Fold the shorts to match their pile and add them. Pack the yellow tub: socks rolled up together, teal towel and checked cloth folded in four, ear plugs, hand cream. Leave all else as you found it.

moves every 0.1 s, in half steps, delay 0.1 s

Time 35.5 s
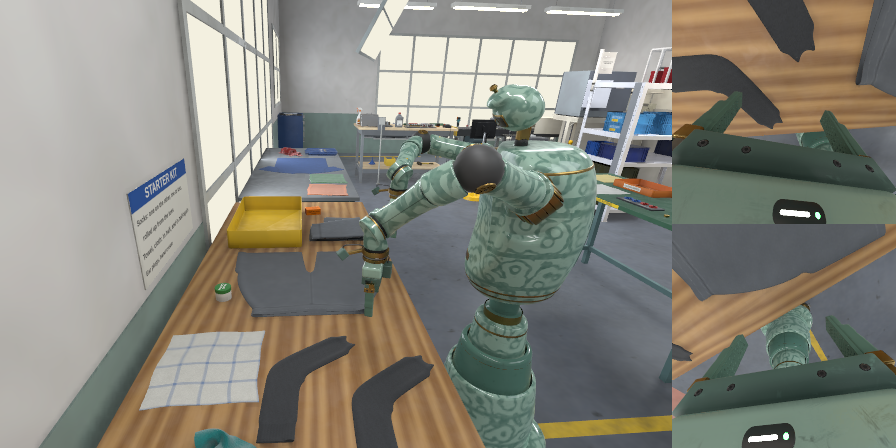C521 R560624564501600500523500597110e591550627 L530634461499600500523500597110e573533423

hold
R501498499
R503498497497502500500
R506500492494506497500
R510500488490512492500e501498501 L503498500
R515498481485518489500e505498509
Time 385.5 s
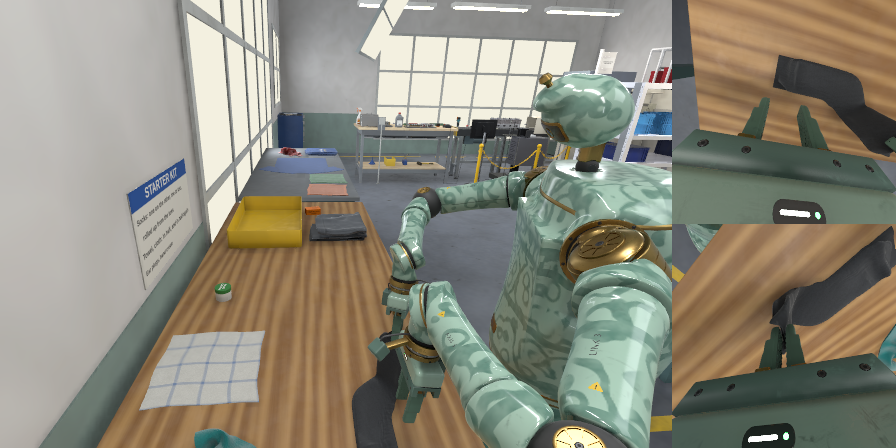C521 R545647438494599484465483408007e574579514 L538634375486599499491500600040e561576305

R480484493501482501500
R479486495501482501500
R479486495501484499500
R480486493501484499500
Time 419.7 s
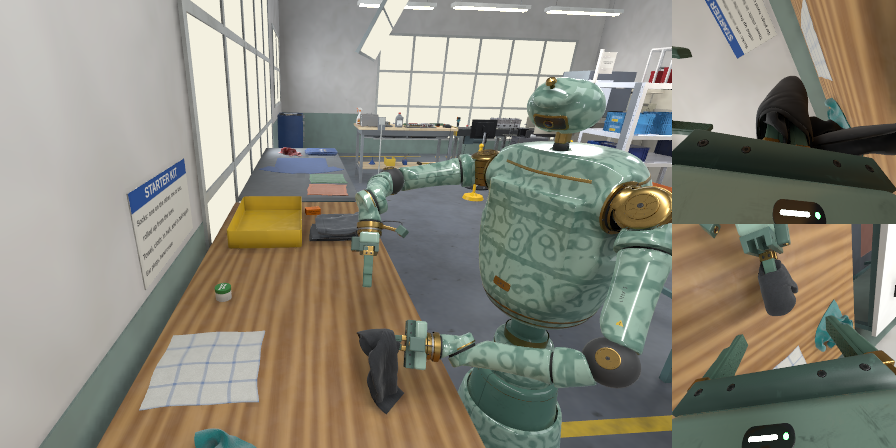C521 R526617451496586449492449414110e550572548 L528644434400497509492575435005e639619391

L500498500463500504500
L500500500463500504500
L501500501463498504500
L501498501464498503500
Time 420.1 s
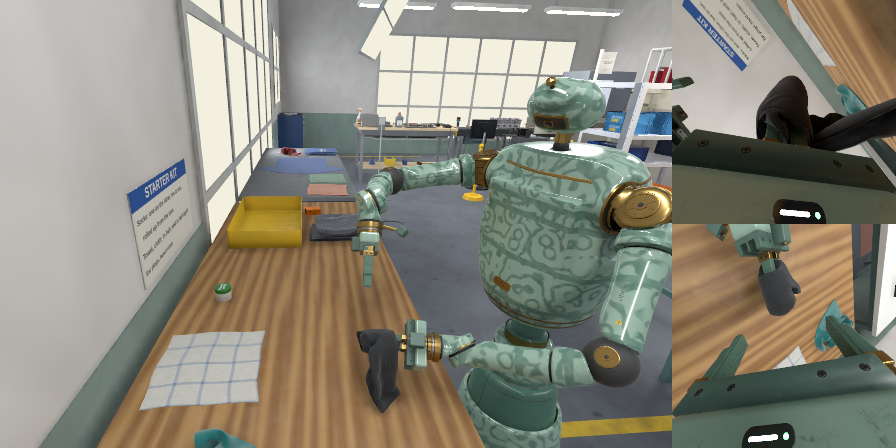C521 R526617451496586449492449414110e550572548 L528644433400497509490554417005e638618390

L501498501464500503500
L501500499464500505500
L501500499464498505500
L500498500464498503500
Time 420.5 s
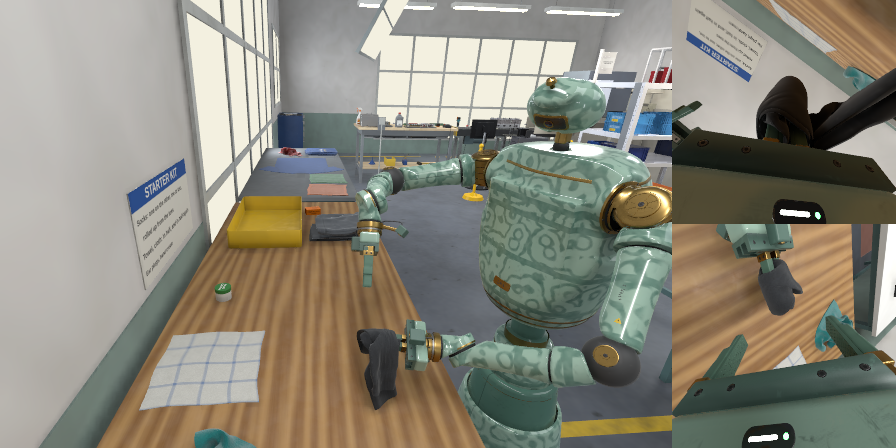C521 R526617451496586449492449414110e550572548 L528644433400497509490530405005e637617390

L500498503464500503500
L500500500463500504500
L501500499464500505500
L501500499466498504500e489490494
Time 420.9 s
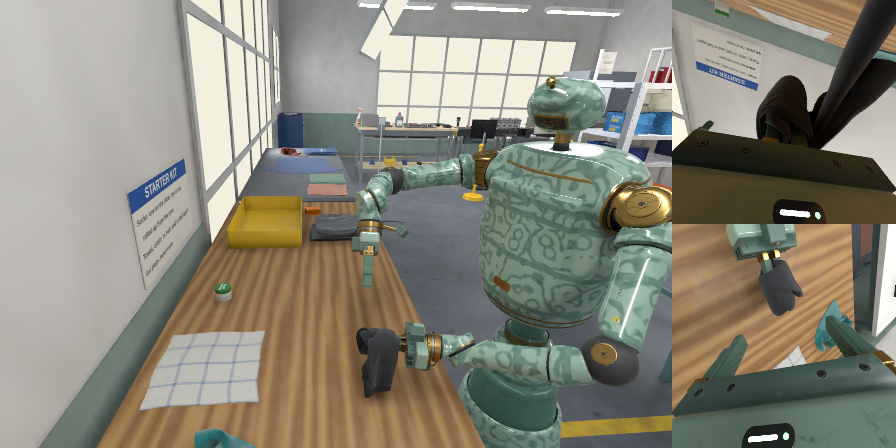C521 R526617451496586449492449414110e550572548 L528644433400497509491503400005e636616389

L501498501464498503500
L501498501463500504500
L500500500466500504500
L500500500480500502500
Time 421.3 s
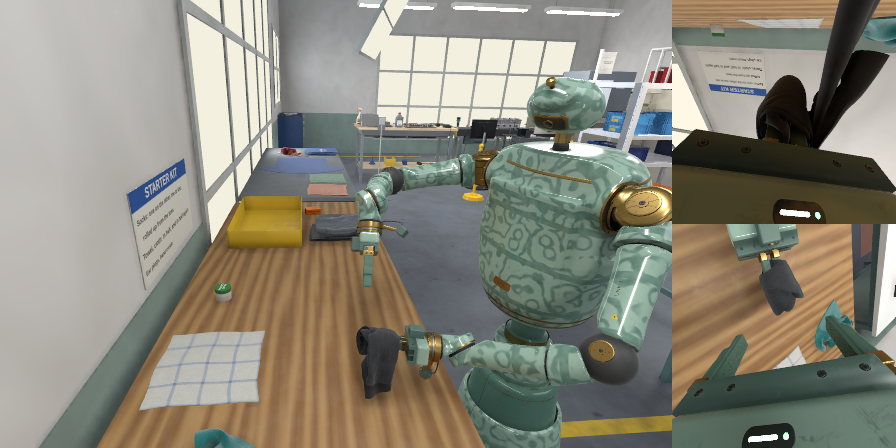C521 R526617451496586449492449414110e550572548 L528644434400497509492476403005e634614388

hold
hold
hold
hold
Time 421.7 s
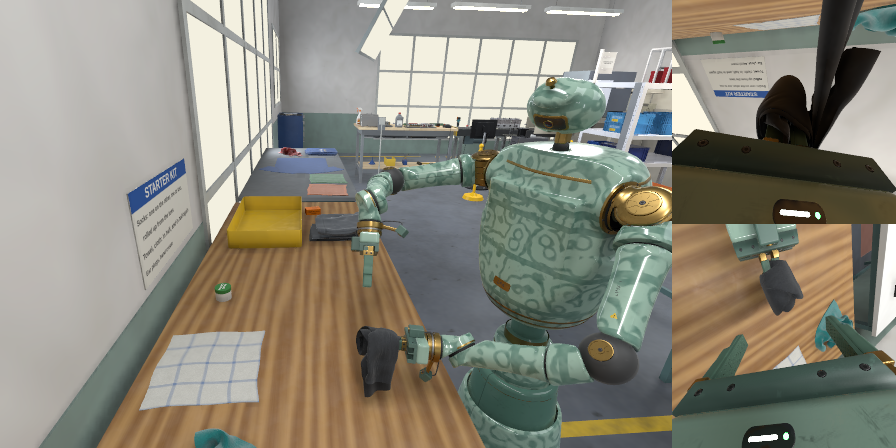C521 R526617451496586449492449414110e550572548 L528644434400497509492471405005e634614388

hold
hold
hold
hold
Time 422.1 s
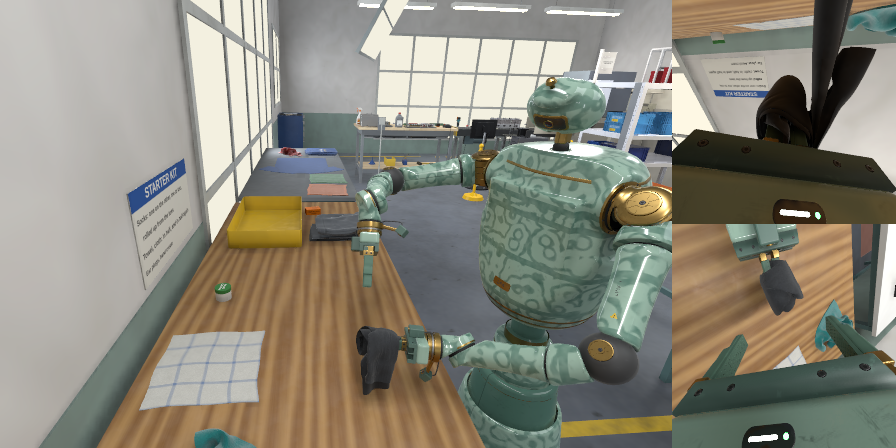C521 R526617451496586449492449414110e550572548 L528644434400497509492471405005e634614388

hold
hold
R507502493508500500500 L502498509
R512506486516500499500 L502498517
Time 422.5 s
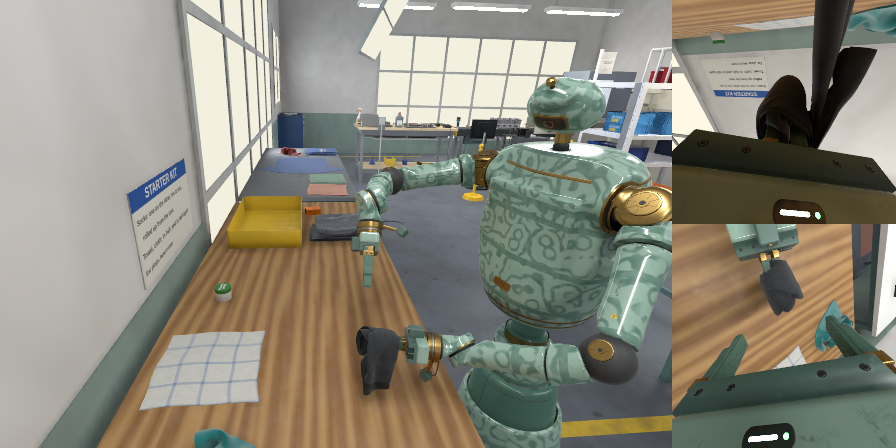C521 R526617451496586450492449414110e550572548 L528644434400497509492471405005e634614388

R514508482520500498500 L502498520
R512510484523500498500 L502498520
R511516485523500498500 L502500520
R509518486523500498500 L501500518
